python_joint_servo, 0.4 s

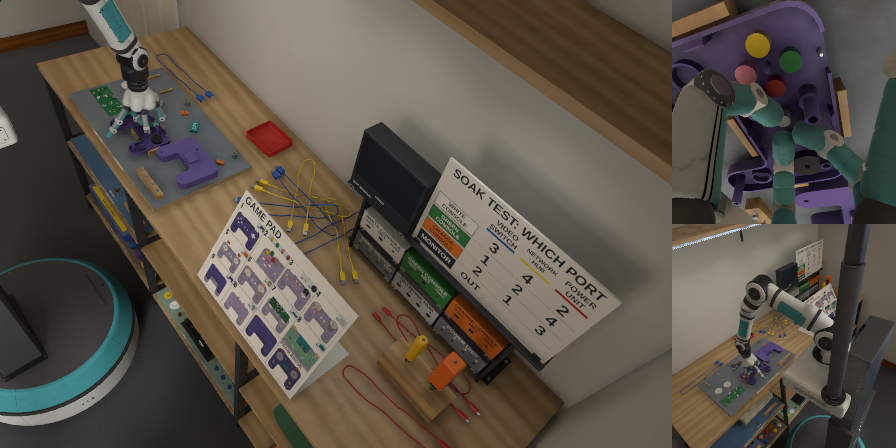R joints -12 57 102 -8 22 94, 542 91 838, -2 -6 -100, 27 -96 5, 14, tips 0 -15 133, 111 -36 131, 9 12 132, -9 12 133, -112 -36 130. Torso joints 829. Base. Camera 40 -1109 1983, 51 37 -78, 73 -66 17
arm.servo_j([-0.212, 0.996, 1.787, -0.144, 0.389, 1.639])
arm.gripper.move(0.014)
arm.move_thumb(0.000, -0.015, 0.133)
arm.move_index(0.111, -0.036, 0.131)
arm.move_middle(0.009, 0.012, 0.132)
arm.move_ring(-0.009, 0.012, 0.133)
arm.move_little(-0.112, -0.036, 0.130)
torso.move(0.829)
base.move(0.000, 0.000, 0.000)

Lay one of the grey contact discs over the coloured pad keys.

arm.servo_j([-0.232, 0.938, 1.800, -0.110, 0.434, 1.745])
arm.gripper.move(0.028)
arm.move_thumb(0.000, -0.023, 0.133)
arm.move_index(0.113, -0.037, 0.129)
arm.move_middle(0.014, 0.019, 0.132)
arm.move_ring(-0.014, 0.019, 0.133)
